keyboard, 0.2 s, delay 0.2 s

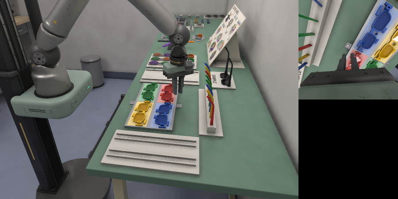R 103 458 827, 1 100 0, -93 1 -37, 14. Camera 522, -1 51 86, 100 3 0

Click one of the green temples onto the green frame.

> d23 r7 s21 q18
